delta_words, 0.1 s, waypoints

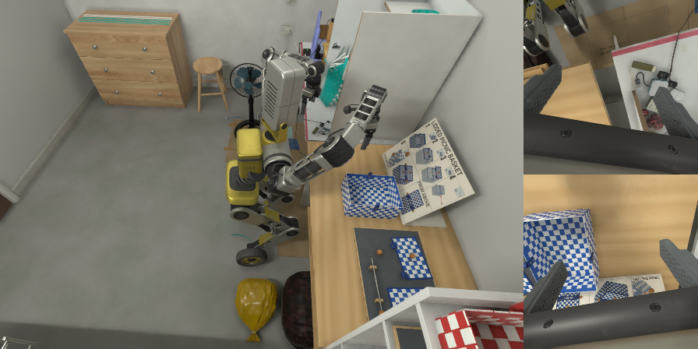R 419 795 831, 0 100 0, -7 0 100, 110. L 247 876 1145, -3 100 2, 52 0 85, 110. Base. Camera 1068, 1 79 62, 100 -1 0

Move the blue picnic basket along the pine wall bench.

R right 10 down 10 near 10 L right 0 tipaway 0 B500500500
